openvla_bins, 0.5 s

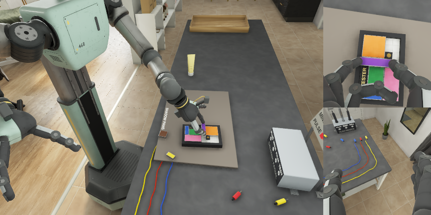R -254 127 444, 67 74 -7, -59 46 -66, 126, tips 0 -75 145, 23 74 147, 0 74 147, -23 74 147. L 171 80 865, 60 63 50, -9 67 -74, 48, tips 0 30 145, 23 -104 128, 0 -35 148, -23 22 98. Base. Camera 1634, -7 -75 -66

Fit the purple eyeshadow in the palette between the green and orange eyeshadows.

128 128 128 128 128 128 255 128 128 128 128 128 128 128 128 128 128 128 128 130 134 130 129 123 134 67 128 128 128 128 128 128 128 128 128 128 128 128 128 128 128
